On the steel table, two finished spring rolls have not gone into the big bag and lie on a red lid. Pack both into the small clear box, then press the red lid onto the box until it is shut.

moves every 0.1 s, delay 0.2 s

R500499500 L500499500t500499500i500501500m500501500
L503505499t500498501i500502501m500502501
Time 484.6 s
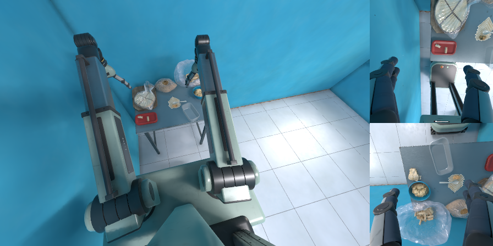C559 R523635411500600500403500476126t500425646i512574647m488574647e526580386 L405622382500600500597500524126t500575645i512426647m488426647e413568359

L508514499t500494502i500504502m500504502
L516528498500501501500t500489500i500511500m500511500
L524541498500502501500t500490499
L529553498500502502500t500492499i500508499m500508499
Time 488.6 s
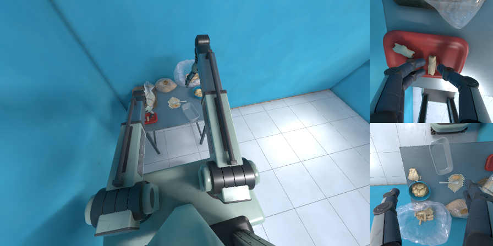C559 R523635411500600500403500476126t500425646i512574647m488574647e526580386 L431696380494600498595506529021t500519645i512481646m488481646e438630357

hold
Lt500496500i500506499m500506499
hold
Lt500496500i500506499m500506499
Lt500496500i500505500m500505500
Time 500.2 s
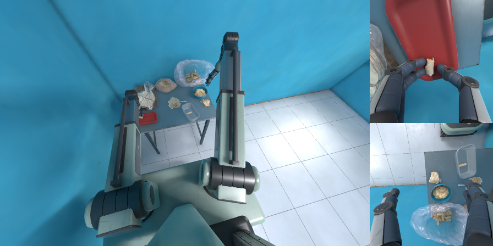C559 R556633411500600500403500476126t500425646i512574647m488574647e553577387 L416695382490600500489499401022t500521645i512481647m488481647e428630358

L500499500t500496500i500505500m500505500
hold
Lt500496500i500505500m500505500
Lt500496500i500505500m500505500
Lt500498500i500505500m500505500
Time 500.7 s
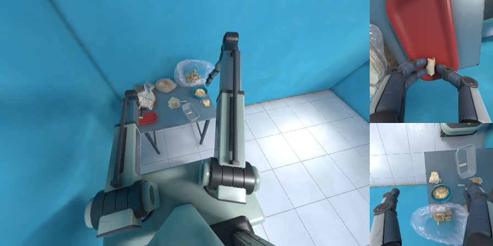C559 R556633411500600500403500476126t500425646i512574647m488574647e553577387 L416695382490600500489499401016t500517645i512484647m488485647e428630358

Lt500499500i500501500m500501500
Lt500497499i500502499m500502499
hold
Lt500495499i500504499m500504499
hold
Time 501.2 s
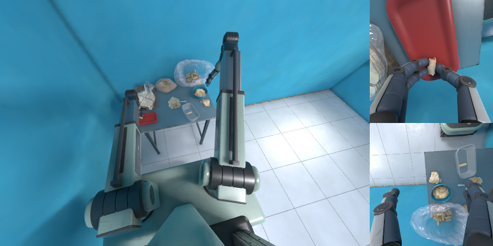C559 R556633411500600500403500476126t500425646i512574647m488574647e553577387 L416695382490600500489499401013t500517646i512486647m488487647e428629358

hold
hold
hold
L500492499
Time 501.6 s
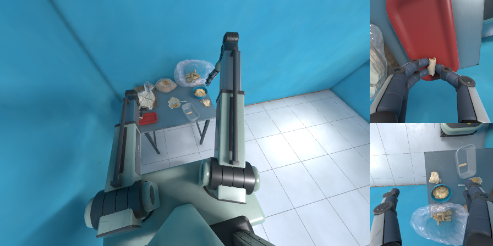C559 R556633411500600500403500476126t500425646i512574647m488574647e553577387 L416695382490600500489499401011t500516646i512487647m488487647e428629358

L501482499500499500500
L507468500500496499500
L515457501500494499500
L530455503501491499500
L545460503501490498500
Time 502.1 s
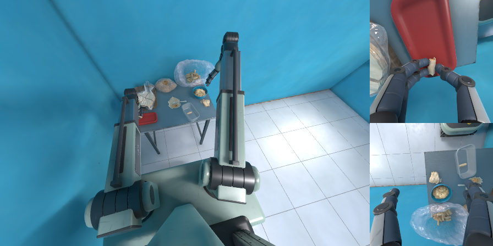C559 R556633411500600500403500476126t500425646i512574647m488574647e553577387 L417689382491600500491499400011t500516646i512487647m488488647e429623358

L557472504500489498500
L564483504500489498500
L567492505500489498500
L568497505500488498500
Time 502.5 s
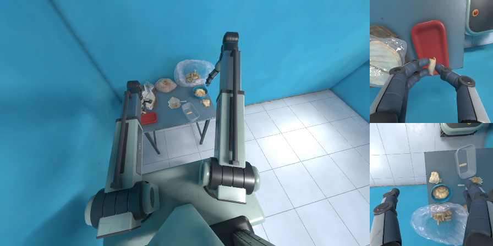C559 R556633411500600500403500476126t500425646i512574647m488574647e553577387 L434677384492600500504500400011t500516646i512487647m488488647e442614359

L569499505500488498500
L569499505501489498500
L569499504501489498500
L569499504501489498500
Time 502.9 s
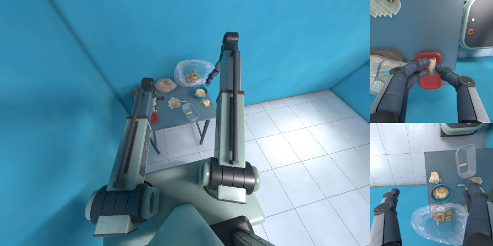C559 R556633411500600500403500476126t500425646i512574647m488574647e553577387 L454676385494600499515500401011t500516646i512487647m488488647e459614361

L569499504500489497500
L569499505500489497500
L569499505500489497500
L569499505501489498500
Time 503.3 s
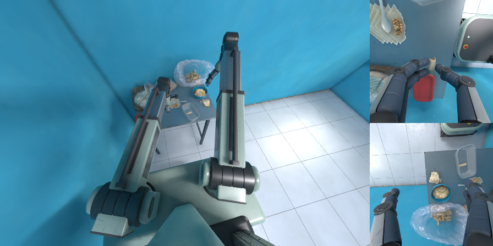C559 R556633411500600500403500476126t500425646i512574647m488574647e553577387 L476676387496600499527500404011t500516646i512487647m488488647e477613363

L568500505501489498500
L566501504501489498500
L559504504501490498500
L549508503500491498500
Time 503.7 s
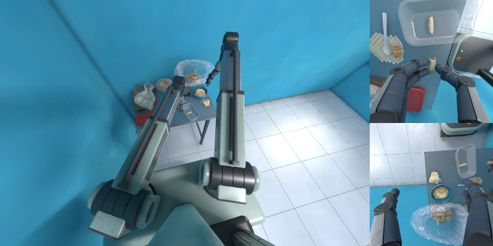C559 R556633411500600500403500476126t500425646i512574647m488574647e553577387 L498676389498600499539500408011t500516646i512487647m488488647e494614366

L534510502
L520511501500496499500
L509509500
L503507500
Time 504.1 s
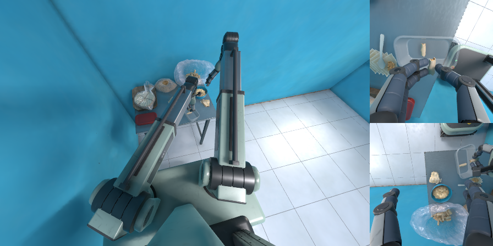C559 R556633411500600500403500476126t500425646i512574647m488574647e553577387 L514679390499600499548500412011t500516646i512487647m488488647e505616367

L501504500
L500502500
hold
hold
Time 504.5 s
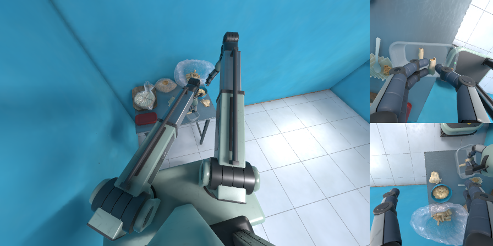C559 R556633411500600500403500476126t500425646i512574647m488574647e553577387 L515681390500600500549500413011t500516646i512487647m488488647e506618367

hold
L499508500
L499518500
L499530500
L499537500
